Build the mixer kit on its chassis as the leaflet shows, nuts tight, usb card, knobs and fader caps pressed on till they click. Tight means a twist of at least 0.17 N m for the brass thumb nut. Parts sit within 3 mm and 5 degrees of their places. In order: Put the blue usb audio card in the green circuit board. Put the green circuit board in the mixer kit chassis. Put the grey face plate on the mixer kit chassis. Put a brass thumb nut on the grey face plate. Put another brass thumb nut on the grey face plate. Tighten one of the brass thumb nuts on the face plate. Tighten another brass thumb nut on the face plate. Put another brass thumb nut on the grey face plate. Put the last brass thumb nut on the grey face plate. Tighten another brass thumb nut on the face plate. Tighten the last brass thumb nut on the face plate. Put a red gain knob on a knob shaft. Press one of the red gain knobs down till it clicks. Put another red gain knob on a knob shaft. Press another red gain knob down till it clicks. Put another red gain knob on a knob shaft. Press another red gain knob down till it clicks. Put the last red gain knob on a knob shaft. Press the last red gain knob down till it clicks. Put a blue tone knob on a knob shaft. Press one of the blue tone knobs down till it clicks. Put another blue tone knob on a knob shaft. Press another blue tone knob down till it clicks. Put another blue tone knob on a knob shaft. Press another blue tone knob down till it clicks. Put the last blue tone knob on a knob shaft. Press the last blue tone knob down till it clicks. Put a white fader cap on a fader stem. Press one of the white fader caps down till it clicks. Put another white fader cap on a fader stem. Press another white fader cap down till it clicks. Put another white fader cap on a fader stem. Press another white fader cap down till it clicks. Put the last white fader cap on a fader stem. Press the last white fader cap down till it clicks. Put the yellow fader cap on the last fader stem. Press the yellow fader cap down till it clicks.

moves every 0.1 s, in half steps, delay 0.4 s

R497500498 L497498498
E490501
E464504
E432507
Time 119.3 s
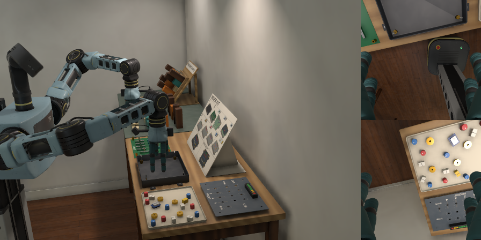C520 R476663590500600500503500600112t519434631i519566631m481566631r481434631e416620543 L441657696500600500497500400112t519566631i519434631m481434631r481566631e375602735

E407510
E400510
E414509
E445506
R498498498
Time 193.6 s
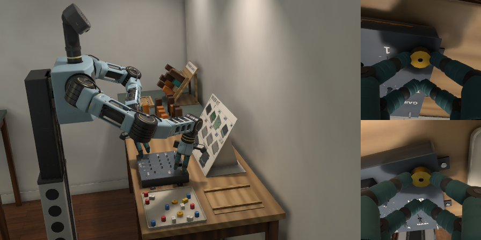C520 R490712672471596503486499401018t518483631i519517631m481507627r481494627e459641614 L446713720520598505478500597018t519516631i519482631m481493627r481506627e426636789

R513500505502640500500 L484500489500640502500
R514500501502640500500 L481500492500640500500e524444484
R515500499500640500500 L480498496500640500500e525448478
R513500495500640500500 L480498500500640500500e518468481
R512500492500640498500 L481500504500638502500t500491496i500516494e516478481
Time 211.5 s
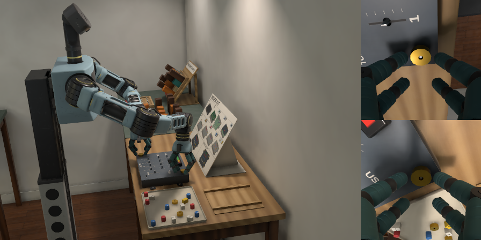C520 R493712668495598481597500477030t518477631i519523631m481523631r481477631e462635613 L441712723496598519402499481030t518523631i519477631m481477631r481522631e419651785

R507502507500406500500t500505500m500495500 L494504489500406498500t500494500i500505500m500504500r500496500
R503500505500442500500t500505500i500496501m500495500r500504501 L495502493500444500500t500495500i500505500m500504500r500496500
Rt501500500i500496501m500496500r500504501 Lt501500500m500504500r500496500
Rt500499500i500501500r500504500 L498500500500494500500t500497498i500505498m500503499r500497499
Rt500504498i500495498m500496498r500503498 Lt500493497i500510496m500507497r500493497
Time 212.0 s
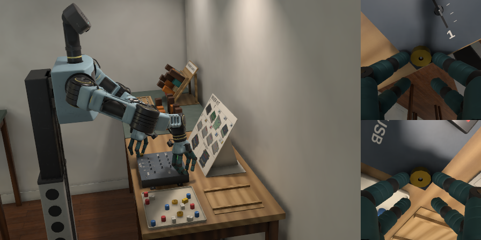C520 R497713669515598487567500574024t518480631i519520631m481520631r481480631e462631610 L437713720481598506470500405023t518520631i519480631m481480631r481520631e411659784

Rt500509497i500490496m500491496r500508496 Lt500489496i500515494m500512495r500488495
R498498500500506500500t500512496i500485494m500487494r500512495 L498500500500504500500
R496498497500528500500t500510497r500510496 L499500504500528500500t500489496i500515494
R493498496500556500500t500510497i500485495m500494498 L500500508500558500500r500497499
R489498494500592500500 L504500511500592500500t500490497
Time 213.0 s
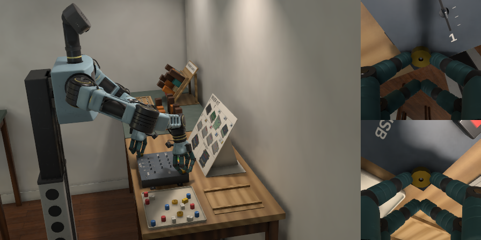C520 R497713669513598486571500570018t519483631i519518631m481506627r481493627e462631610 L437713720481598507464500407018t518517631i519483631m481493627r481507627e411659783

R480498506500640500500 L516500499500640500500e529458510
R484498511500640500500 L517500495500640500500e526456513
R487500514500640500500 L514500491500642500500e522456515
R489500516500640500500 L513500488500640500500e519454516
R493498517500640500500 L509500485500640500500
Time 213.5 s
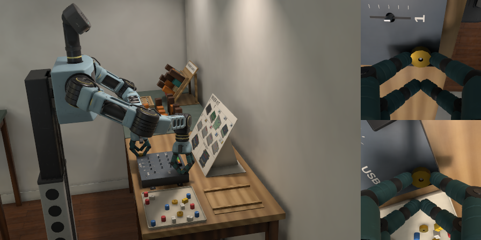C520 R492713668494598481595500469018t519484631i519518631m481506627r481493627e461636613 L441713723498598520401500489018t518517631i519483631m481493627r481507627e420651785

R496498518500640500500 L506500483500640500500
R501500516500640500500 L502500482500640500500
R505500515500640500500 L498500481500640500500e511450515
R507500514500640500500 L493500482500640500500e514446511
R510498512500640500500 L489500484500640500500e515446507
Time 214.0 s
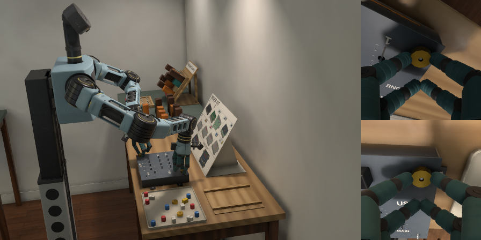C520 R489713671481598497514500401018t519484631i519518631m481506627r481493627e458640611 L445713721517598511446500584018t519517631i519483631m481493627r481507627e424640788

R513498509500640500500 L484500487500640500500e516446503
R513500505500640500500 L484500489500640500500e520448494
R514500501500640500500 L481500492500640500500e526444485
R515498497500640500500 L480500496500640500500
R513498495500640500500 L479500502500640500500
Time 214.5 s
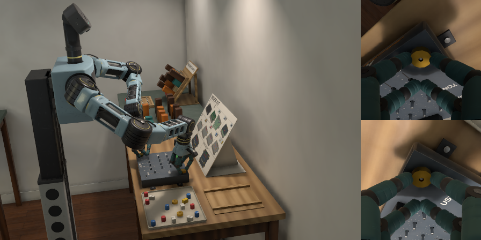C520 R491713675489598516418500443018t519484631i519518631m481506627r481493627e454644605 L445713716517598490552500585018t519517631i519483631m481493627r481507627e427629792

R512500490500642498500 L480500506500640500500e516480481
R509500487500642498500 L482500509500642500500e515494478
R507498487500638500500 L484500511500638500500e515498478
R502500488500618500500 L487500514500618500500e518490473
R500500490500592500500t500507498i500489496m500497499r500503499 L491500513500592500500t500493497i501512496m500502499r500498499
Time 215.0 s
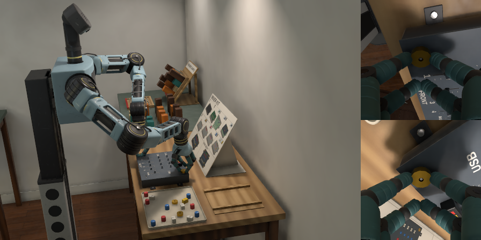C520 R496713675509598517413500549018t519484631i519518631m481506627r481493627e450647602 L441713714498598480600500491018t519517631i519483631m481493627r481507627e433617788

R497498493500564500500t500503499i500496499m500499500r500501500 L494500509500564500500t500498499i500504499m500501500r500499500e512490480
R497498495498540500500t500499500i500501500m500501500r500499500 L495500505500538500500t500501500i500499500m500499500r500501500e518470469
R498500500498516500500t500497500i500503500m500503500r500497500 L498500502500514500500t500503500i500496500m500497500r500503500
R498498502500494500500t500495500i500505500m500505500r500495500 L500500500500496500500t500505500i500495500m500495500r500505500
R499496506500464500500t500494500i500506500m500512502r500490502 L501498496500468500500t500505500i500494500m500490502r500510502e490514518
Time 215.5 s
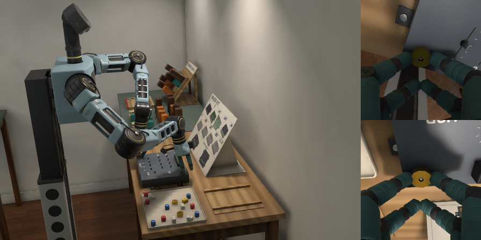C520 R498713672519598502492499600018t519483631i519518631m481506627r481492627e448652606 L438713717483598490548500412018t519517631i519483631m481493627r481507627e436615783

R498496510500434500500t500496500m500513503r500490503 L503496495500436500500t500505500i500494500m500489503r500511503
R495494513500402498500t500499500i500501500m500511503r500491503 L506496491500402500500t500502500i500498500m500490503r500510503
R491494515500380500500m500507502r500494502 L508494489500378500500t500499500m500493502r500507502e474528540
R487494514500366500500r500496501 L510496490500366500500t500499500i500501500e469536545
R485496513500362500500 L514498493500362500500i500501500
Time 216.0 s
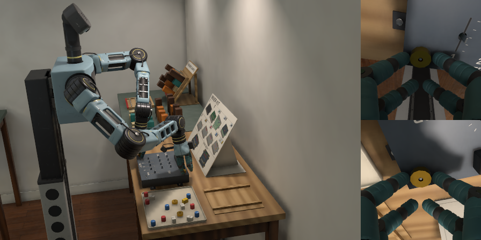C520 R498713672519598500501500600028t518478631i519522631m481511628r481487628e448653606 L438713717482598492539500408027t519522631i519478631m481488627r481512628e438611780

R484498509500360500500 L517500497500360500500
R482498507502360500500m500501500 L516500501498358500500
R481498502502360500500 L515500505498358498500r500501500
R480498500502358500500 L515500509500360498500
R481498494500358500500 L510500512500360500500
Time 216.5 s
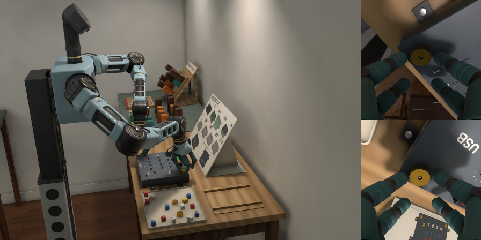C520 R496712675512598515421500561030t518477631i519524631m481522631r481478631e450647602 L440713715495598481597500476031t519523631i519476631m481478630r481522631e432618789

R482500490500360500500 L509500516500360500500
R484500487500360500500 L505500517500358498500
R489498485500360500500 L501500516500360498500e491548484
R493498482500360500500 L496500518500360498500e494544480
R495498483500360500500 L493500517500360498500
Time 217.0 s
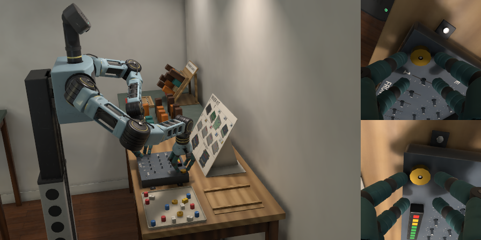C520 R492712676491598518410500456030t518477631i519523631m481523631r481477631e454643604 L445713716515598488564500576030t519523631i519477631m481478631r481523631e426629793

R500498482500360500500 L489500516500360498500
R504498482500360500500 L485500513500360500500e494536478
R507498485500360500500 L484500511500360500500e492532480
R509498487500360500500 L482498507500360500500e487536481
R512498490500360500500 L479498502502360500500e479540484
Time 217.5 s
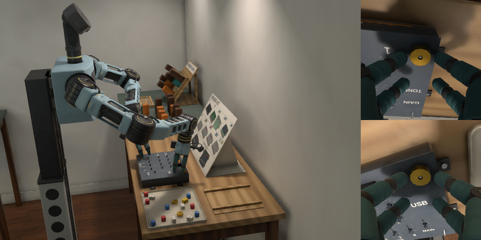C520 R489712672480598500500500400030t518477631i519523631m481523631r481477631e458640610 L446713721518598508459500591030t519523631i519477631m481478631r481523631e423640789

R516498493500360500500 L480500500502360498500e474540487
R517498497500360500500 L479500494500360498500e469538490
R516498501500360500500 L481502492500360498500e465538493
R515502505500360500500 L484502489500360500500e462538496
R513504509500364500500t500505500i500494500m500495500r500505500 L486504487500364500500t500496500i500504500m500504500r500496500e460536496
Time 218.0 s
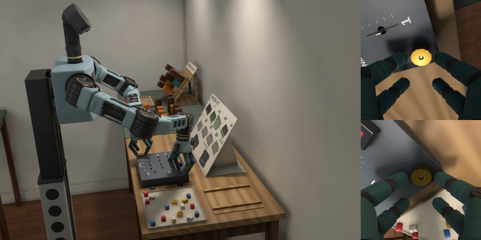C520 R492712668491598482590500456030t518477631i519523631m481523631r481477631e461636613 L442713723500598519400499503030t519523631i519477631m481478631r481523631e420650785

R510504510500382500500 L491504486500382500500e464530499
R506502509500406500500t500505500i500494500m500495500r500505500 L494504489502406500500t500496500i500504500e470522498
R503500507500442500500t500505500i500495500m500495500r500505500 L495504493502444500500t500496500i500504500m500504500r500496500
Rt500503499i500496498m500497499r500503499 L496502497t500496500i500504500r500496500
Rt500506497i500490496m500492497r500508497 Lt500501500i500499500m500504500
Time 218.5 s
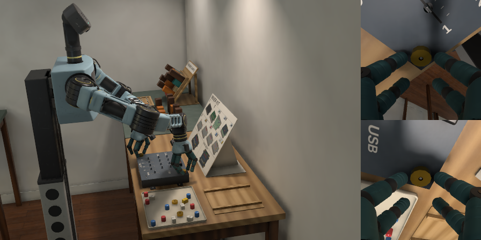C520 R496713668512598484579500561028t518478631i519523631m481522631r481478631e462632611 L438713721482598509453499412029t519523631i519477631m481478631r481522631e412658784

Rt500509496i500484494m500488495r500512495 Lt500498500i500503500m500501500r500499500
Rt500510496i500484494 Lt500495498i500508497m500506498r500494498
R498500500500504498500t500509497i500486494 L498502502500504500500t500489496i500517494m500513494r500486494
R496500497500522498500t500513495i500480491m500492496r500508496 L499502504500522500500t500479490i500531484m500527485r500473485
R495498495500548500500m500492496r500508496 L501500506500548500500t500470483i500543471m500535474r500464474
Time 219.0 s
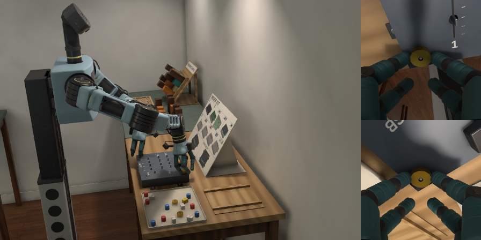C520 R497713670517598491546500589020t519482631i519518631m481515630r481485630e462630609 L437713719480598501494500400022t519519631i519480631m481484630r481517631e408661783

R491498492500580500500t500514495i500478491m500491496r500509496 L502500511500580500500t500469482i500544468m500531476r500469476
R487498491500608500500 L504500513500604500500t500469482
R483498493500622500500t500517493i500474488m500487493r500513493 L507500514498618500500r500470476e538468504
R483498494500628500500t500520492i500470485m500484491r500516491 L510500512498622500500m500530476e538464506
R480498498500630500500t500522490i500467482m500481488r500519488 L513500509500624500500e536464505
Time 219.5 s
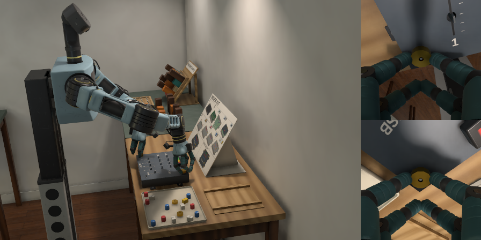C520 R497713669516598489557500582018t519483630i519517631m481506627r481494627e462631610 L437714720480598504482500402017t518516630i519483630m481495626r481505626e409661783

R480498500500630500500t500523488i500465479m500479486r500521486 L513500507500624500500e532466504
R481500504500628500500t500524487i500463477m500477484r500523484 L514500503500624502500e529464508
R482500507500628500500t500524488 L515500499500622502500
R484498509500628500500m500477485 L513500496500622502500
R485498511500630500500 L514500493500622500500
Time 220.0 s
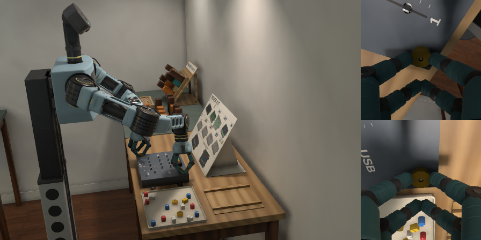C520 R494713668501598480600500503017t518484630i519517631m481506627r481495627e461635613 L439714723491598518412500453016t519516629i519483630m481495626r481505626e417654784

R489498514500630500500 L510500490500624500500e518460514
R491500516500630500500 L509500487500624500500e517456516
R495498515500628500500 L507500487502624500500e515456515
R499498516500628500500 L503500484502622500500e513458515
R501498515502628500500 L499500484502622500500e511458515
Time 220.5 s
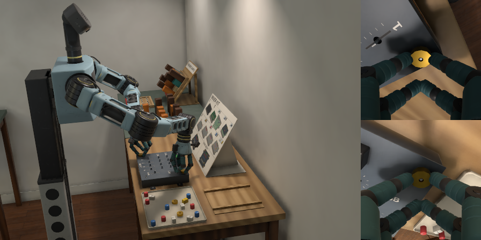C520 R490713670484598489554500416016t518484630i519517631m481505626r481495626e460639613 L444714723509598517412500547016t519516630i519484630m481495626r481505626e422646786

R505498515502630500500t500527486i500459472m500473481r500527480 L497500483500622502500t500472485i500541471m500528479r500472479e509458514
R507498514500630500500t501530483i500456467m500470476r500530476 L493500484502624502500t500474487i500538476m500525483r500475483e512454511
R508498512500626500500t501530482i500455466m500469475r500531475 L491500486500620500500t500477489i500534480m500521486r500479486e513454507
R509498508500606498500 L490498490500602498500t499480492i500530484m500517490r500483490
R507498504500584498500t500531482 L491498492500580500500t499486495i500522490m500510495r500490495
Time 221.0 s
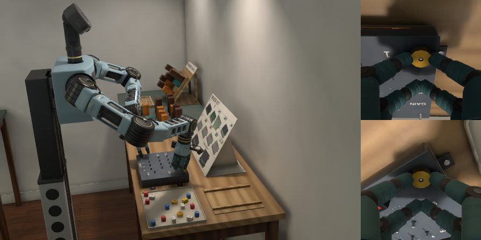C520 R490713674482598508456499410016t518484630i519517631m481505626r481495626e456643608 L446714719520598502490500599016t519516629i519484630m481495626r481505626e425636790

R505498503500562498500e495500493 L493500495500562500500
R504498503500552498500 L493500496500552500500t499482493i500527487m500515492r500485492
R504498501500546500500 L493500496500548498500t499479491i500531483m500519488r500481488
R502498500500546500500 L492500498500546500500t499476489i500535479m500523485r500477485
R502498500500546498500 L492500498500546500500t499473486i500539474m500526481r500474481
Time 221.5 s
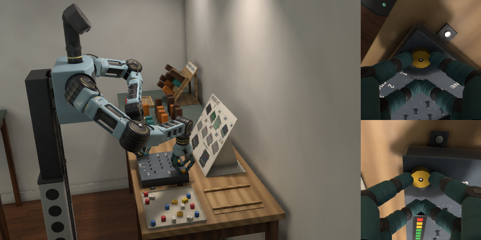C520 R493714676495598519402499478016t518484630i519516631m481505626r481495626e452645604 L445714716514598486568500573017t519517630i519483630m481495626r481505626e428627792

R502498500500544498500 L492500498500544500500t499471484i500542470m500529477r500471477
R502498500500534498500 L492500498500534498500t499470483i500544468m500531475r500469475
R500498502500524500500 L494500499500524500500
R500498502500518500500 L496500501500518500500
R500498502500516500500 L496500501500516500500
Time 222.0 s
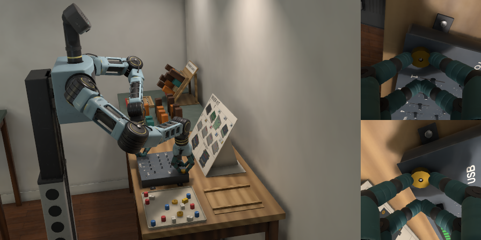C520 R494714676503598519401499517016t518484630i519516631m481505626r481495626e451646602 L443714715508598482591500542016t519516630i519483630m481495626r481505626e429623791

R500498502500516498500 L496500501500516498500
R500498502500516498500 L496500501500516498500
R500498502500516498500 L496500501500516500500
R500498502500516500500 L496500501500516500500
R500498502500516500500 L496500501500516500500
